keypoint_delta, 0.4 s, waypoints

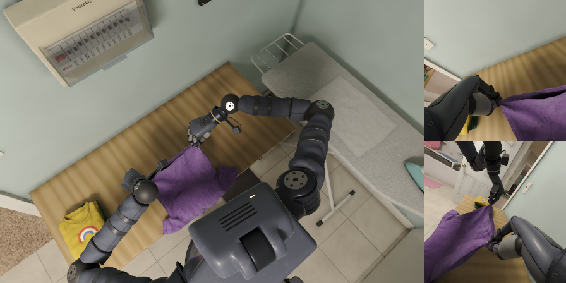R -62 1059 425, -23 94 -25, -88 -31 -36, 0, tips 16 38 125, 22 50 125, 8 50 127, -13 46 122, -27 49 110. L -261 1060 274, 9 99 6, 83 -4 -56, 0, tips 16 -46 123, 23 -52 126, 7 -45 125, -13 -47 122, -28 -49 109. Base. Camera 1266, 0 92 38, 100 0 0

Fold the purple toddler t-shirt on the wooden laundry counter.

R502500497t503535482i496480490m496488493r500501500l500500500 L502499496501500502501500502t503470483i496520491m498508495r500500500l500500500 B503500500
